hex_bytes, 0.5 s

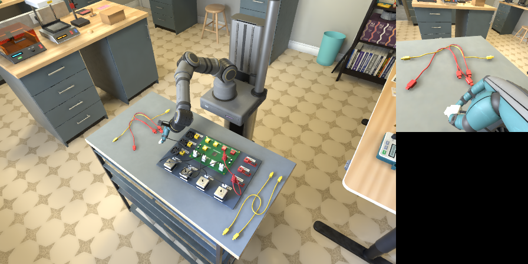R -207 834 736, -49 82 -31, -14 28 95, 6, tips 13 26 104, 13 51 105, 5 37 55. Base. Camera 1758, -4 73 68, 100 5 0

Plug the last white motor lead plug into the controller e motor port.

81D7AD7698C186E6B7FFF80080080080080080080180D7ED800800800
